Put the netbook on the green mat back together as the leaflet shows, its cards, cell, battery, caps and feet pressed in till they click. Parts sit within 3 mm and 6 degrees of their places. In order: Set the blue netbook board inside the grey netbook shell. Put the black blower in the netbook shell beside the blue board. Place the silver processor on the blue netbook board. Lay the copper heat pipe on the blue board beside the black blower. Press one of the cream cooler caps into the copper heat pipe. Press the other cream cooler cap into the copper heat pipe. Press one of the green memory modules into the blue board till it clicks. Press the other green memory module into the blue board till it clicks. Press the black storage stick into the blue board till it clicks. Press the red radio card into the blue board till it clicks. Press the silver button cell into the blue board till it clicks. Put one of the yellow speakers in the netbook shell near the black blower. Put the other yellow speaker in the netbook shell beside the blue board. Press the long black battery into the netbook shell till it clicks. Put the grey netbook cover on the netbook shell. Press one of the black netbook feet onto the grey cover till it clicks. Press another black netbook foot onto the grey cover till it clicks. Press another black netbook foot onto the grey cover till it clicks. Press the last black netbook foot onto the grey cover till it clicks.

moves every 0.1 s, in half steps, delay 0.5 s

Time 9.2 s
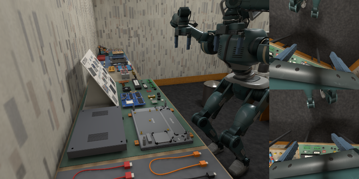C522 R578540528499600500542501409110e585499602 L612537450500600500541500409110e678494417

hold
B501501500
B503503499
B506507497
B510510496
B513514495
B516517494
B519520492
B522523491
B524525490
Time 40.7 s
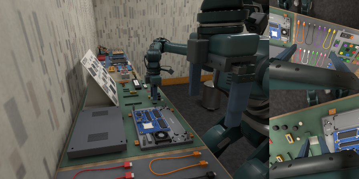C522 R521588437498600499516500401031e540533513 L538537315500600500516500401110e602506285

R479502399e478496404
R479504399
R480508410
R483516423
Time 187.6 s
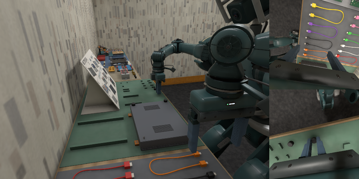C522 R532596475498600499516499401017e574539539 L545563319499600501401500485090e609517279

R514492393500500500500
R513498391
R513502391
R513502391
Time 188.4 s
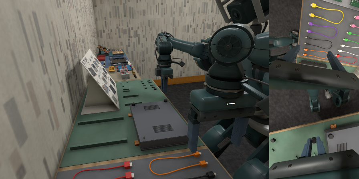C522 R536582441499600499516499401017e546525520 L545563319499600501401500485090e609517279

R513500391
R513500389e483492387
R513500389498500501500e493492387
R511500393e501496392
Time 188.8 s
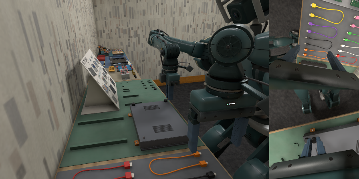C522 R539582418499600499516500401017e532520497 L545563319499600501401500485090e609517279

R513500391e508502392
R510504398e514506400
R509508408
R507516434
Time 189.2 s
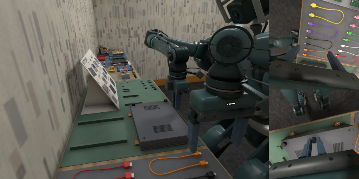C522 R542582395499600499516499401017e526519472 L545563319500600501401500485090e609517279

R504522462
R499516484
hold
hold
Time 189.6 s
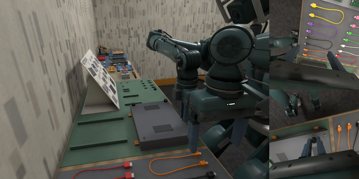C522 R545582373499600499516499401017e528519450 L545563319500600501401500485090e609517279

hold
hold
R501504502
R501506502
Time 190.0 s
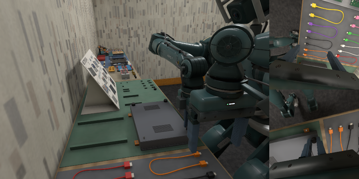C522 R546586366499600499516499401017e530521440 L545563319499600501401500485090e609517279

R500508500
R500510500
R500512500
R500514500
R500516500
R500524500
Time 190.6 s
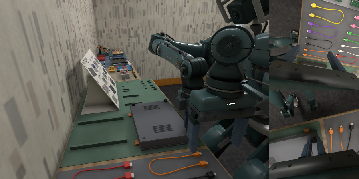C522 R546586366499600499516499401017e529522440 L545563319499600501401500485090e609517279

R500530500
R498536501
hold
R498534501
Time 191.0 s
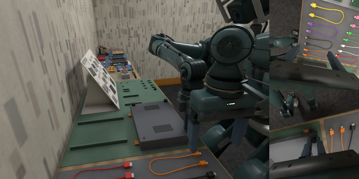C522 R546588366499600498516499401017e529523440 L545563319499600501401500485090e609517279

R498520501
R498506501
R498502501
hold
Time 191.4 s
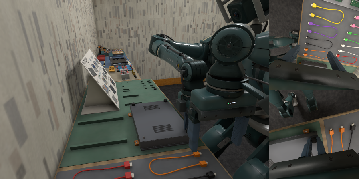C522 R546588366499600498516498401017e529523440 L546563320499600501401499485090e609517279

hold
hold
R500502500501500502513
hold
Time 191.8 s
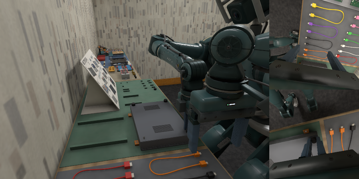C522 R546588366499600498516498401017e529523440 L545563319499600501401500485090e609518279

R500500500500500500500
hold
R499496503
R500484507
R498468518
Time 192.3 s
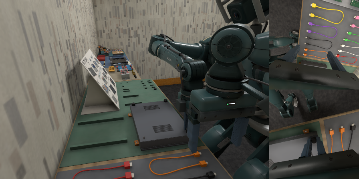C522 R546588366499600498516498401020e529523440 L545563319499600501401500485090e609517279

R494470549e493474548
R490482580
R488492603
R487496609
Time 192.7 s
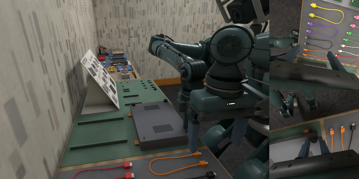C522 R546588366499600498516498401030e529523440 L545563319499600501401500485090e609517279

R486500614
R485500612e505498614
R486502614e515500614
R487500611e523504616
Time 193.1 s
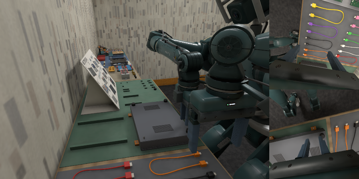C522 R545583376499600498516498401030e527519450 L545563319499600501401500485090e609517279

R488500613e534510621
R487500611502500499500e543514618
R488502613e555518617
R487500611
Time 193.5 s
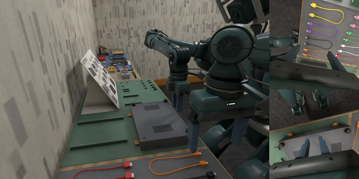C522 R542582399499600498516498401030e526519474 L545563319499600501401500485090e609517279

R487500611
R485500612
R485500612
R486500610
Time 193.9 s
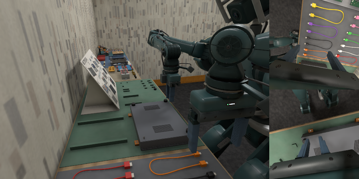C522 R539582423498600498516498401030e533520499 L545563319499600501401500485090e609517279

R486500610500500500500
R484500611
R483502614
R484506611502500499500
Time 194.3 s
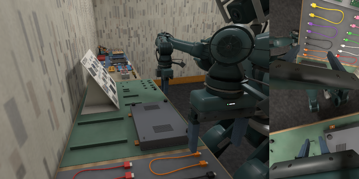C522 R536582446498600498516498401030e548526522 L545563319499600501401500485090e609517279

R486518602
R485530591
R492542560
R496546531
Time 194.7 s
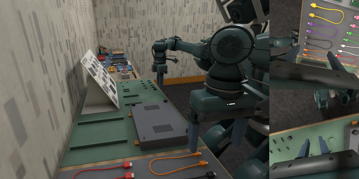C522 R533582469498600498516498401030e570534537 L545563319499600501401500485090e609517279

R498532511
hold
hold
hold
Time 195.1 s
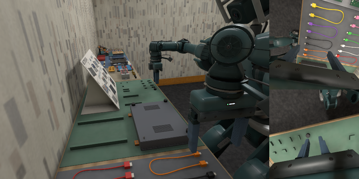C522 R530586491499600498516499401030e586540542 L545563319499600501401500485090e609517279

R500510500
R498518501498500501500
R498524501
R500524500
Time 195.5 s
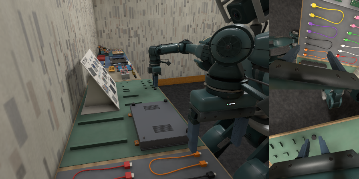C522 R529592496499600499516499401030e589541543 L545563319499600501401500485090e609517279

R500520500
R500514500
R500508500
hold
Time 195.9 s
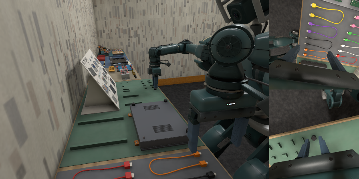C522 R529595496498600499516499401030e589541543 L545563319499600501401500485090e609517279

hold
hold
R500500500500500500470
hold
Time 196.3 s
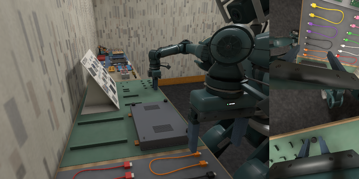C522 R529599496498600498516499401030e590541543 L545563319499600501401500485090e609517279

hold
hold
hold
hold
R499488498
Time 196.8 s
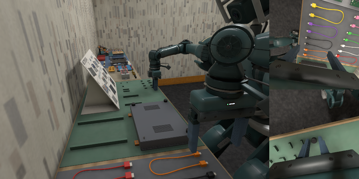C522 R529599496498600499516499401024e590542543 L545563319499600501401500485090e609517279

R499468498
R497450485
R494438461
R488442434502500499500
R483458411e413470476
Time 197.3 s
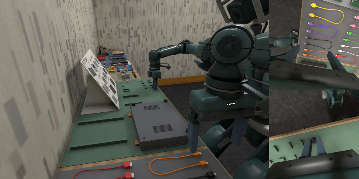C522 R529599496498600499516499401017e590542543 L545563319499600501401500485090e609517279

R482480399e403462465
R482492395e402458456
R482498392e401466447
R481500391e402470437
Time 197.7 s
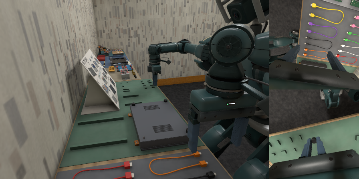C522 R528588490498600498516499401017e586540542 L545563319499600501401500485090e609517279

R481502391e407470427
R480502389
R481500391
R481498391
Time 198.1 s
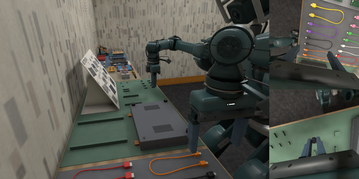C522 R524584469499600499516499401017e567533535 L545563319499600501401500485090e609517279

R480500392
R480500392501500502500
R480500389e450486394
R480498389e460488395
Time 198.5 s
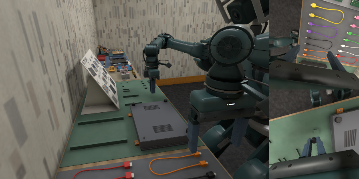C522 R521584445499600499516499401017e547527520 L545563319499600501401500485090e609518279

R480500392e469494394
R478502390e476502394
R480500389498500501500e484504391
R481500391e492506393
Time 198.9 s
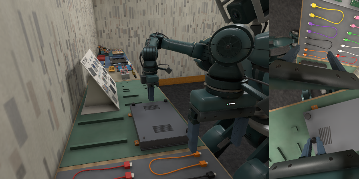C522 R517584422499600499516499401017e533524500 L545563319499600501401500485090e609517279

R480498392e500506390
R478500390e508510387
R480500392e517512391
R481500398
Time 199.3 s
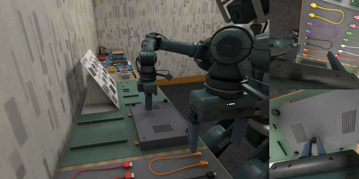C522 R513584399499600499516499401017e526523477 L545563319500600501401500485090e609517279

R484500420
R487506444
R492508469
hold
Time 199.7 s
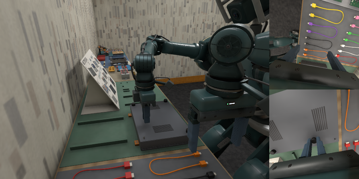C522 R509584376499600499516499401017e525524454 L545563319499600501401500485090e609517279

hold
R498500501
hold
hold
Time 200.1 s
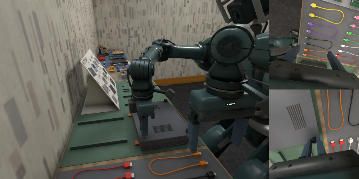C522 R507585361499600499516499401017e531528434 L545563319499600501401500485090e609517279

R501506502
R503512501
R502514499
R500512500
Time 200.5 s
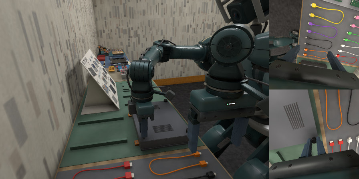C522 R507585360499600498516499401017e531529433 L545563319499600501401500485090e609517279

R500512500
R500514500
R500516500
R500524500
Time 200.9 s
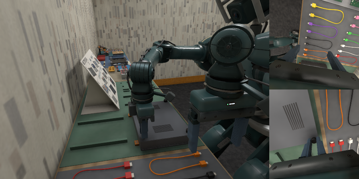C522 R507586360499600499516499401017e531529433 L545563319499600501401500485090e609517279

R500530500
R500536500
R500536500
R500534500
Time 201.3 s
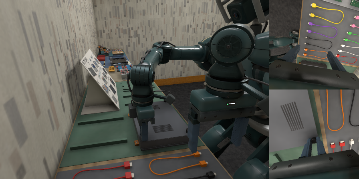C522 R507588360499600498516499401017e531530433 L546563319499600501401499485090e609517279

R500520500
R500504500
R500502500e502492499
R500500500
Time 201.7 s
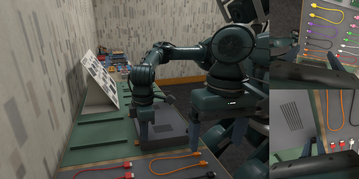C522 R507588360498600498516498401017e531531433 L546563320499600501401499485090e609517279

hold
hold
R500498500
R500496500
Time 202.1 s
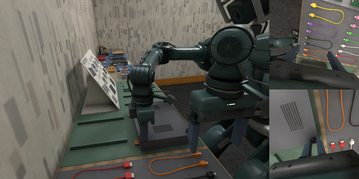C522 R507588360499600499516499401017e531531433 L545563319500600501401500485090e609518279

hold
hold
R500494500500500500540
R500494500500500500540
R500496500500500500540
R500502500500500500532
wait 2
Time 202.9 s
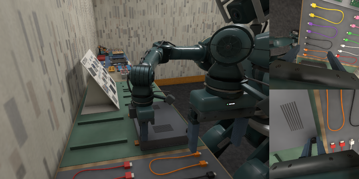C522 R507588360499600498516499401017e531530433 L545563319499600501401500485090e609517279

hold
hold
R500490500
R500472500
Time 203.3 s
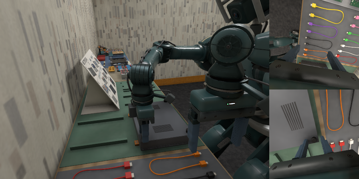C522 R507588360499600498516498401045e531529433 L545563319499600501401500485090e609517279

R501450504
R502434511
R506422524
R514418543
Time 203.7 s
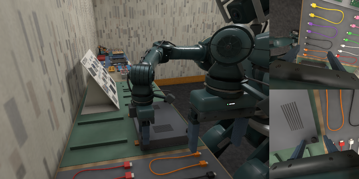C522 R507588360499600498516498401059e531529433 L545563319499600501401500485090e609517279

R519426562e489450567
R521438577e489454581
R524448580e491464582
R524452580e495472584
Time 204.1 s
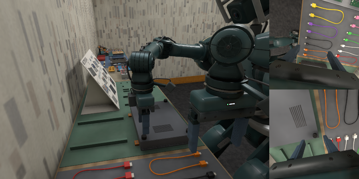C522 R507576362499600498516498401059e531525434 L545563319499600501401500485090e609517279

R521460572
R518468560
R511480538
R505490518
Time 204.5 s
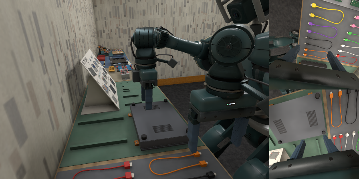C522 R511562375498600498516498401059e529515447 L545563319499600501401500485090e609517279

hold
hold
hold
hold
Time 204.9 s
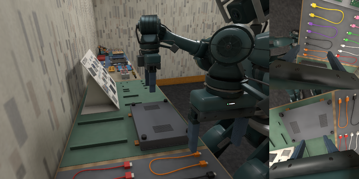C522 R515554389498600498516498401059e529511462 L545563319499600501401500485090e609517279

hold
hold
hold
hold
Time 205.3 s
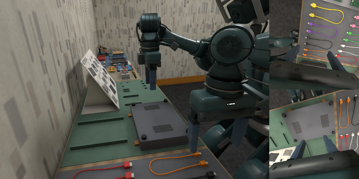C522 R515553390499600498516498401059e529510465 L545563319499600501401500485090e609517279

hold
hold
hold
hold
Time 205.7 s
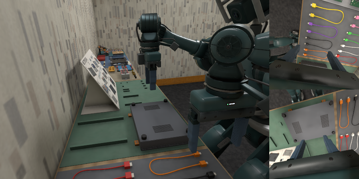C522 R515553390499600498516498401059e529510464 L545563319499600501401500485090e609517279

done
